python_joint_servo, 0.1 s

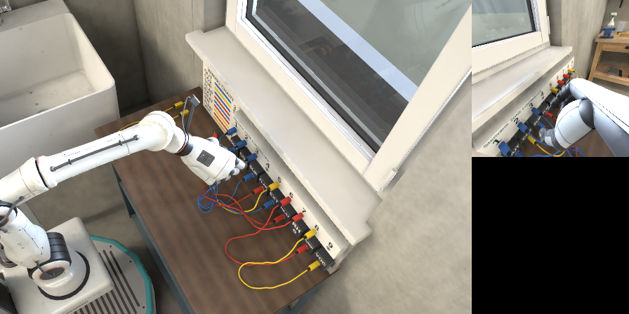R joints 6 -9 98 -39 58 75, 652 -97 227, 57 25 -78, 30 -95 -9, 25, tips 21 34 176, 21 99 178, 9 62 105, -14 57 94, -31 55 85. Torso joints 179. Base. Camera 226 -631 1248, 35 43 -83, 83 -56 7
arm.servo_j([0.100, -0.160, 1.711, -0.684, 1.006, 1.310])
arm.gripper.move(0.025)
arm.move_thumb(0.021, 0.034, 0.176)
arm.move_index(0.021, 0.099, 0.178)
arm.move_middle(0.009, 0.062, 0.105)
arm.move_ring(-0.014, 0.057, 0.094)
arm.move_little(-0.031, 0.055, 0.085)
torso.move(0.179)
base.move(0.000, 0.000, 0.000)

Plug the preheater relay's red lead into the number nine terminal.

arm.servo_j([0.003, -0.172, 1.722, -0.727, 1.024, 1.342])
arm.move_little(-0.030, 0.055, 0.085)
